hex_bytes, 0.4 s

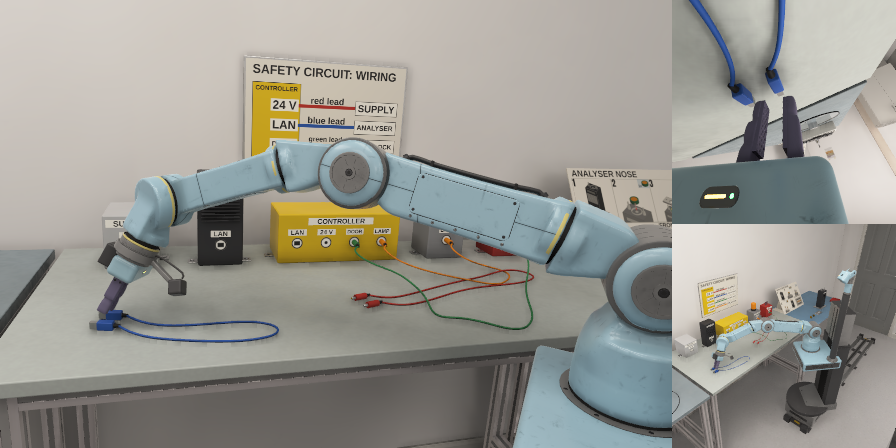R -354 366 796, -44 87 -21, 5 -21 -98, 18. Base. Camera 1230, 1 25 97, 100 -6 0

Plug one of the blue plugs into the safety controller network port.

8647C88947D57F5812C14800800800
